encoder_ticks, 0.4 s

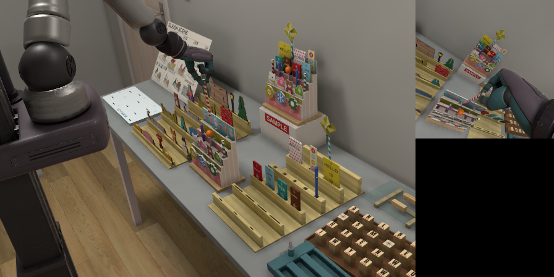R joints -66 43 -37 119 7 -12 33, 486 228 336, 10 1 -99, 99 9 10, 0, tips 15 38 124, 16 57 125, 7 44 66, -10 41 59, -22 40 53. Torso joints 959. Base. Camera 81 -1037 917, 25 82 -51, 92 -36 -13
1302,2543,1628,3403,2126,1913,2422,0,15,38,124,16,57,125,7,44,66,-10,41,59,-22,40,53,959,0,0,2048

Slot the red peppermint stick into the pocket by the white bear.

1195,2669,1630,3330,2235,1954,2469,0,16,44,123,17,51,124,6,44,66,-10,41,59,-21,40,53,959,0,0,2048
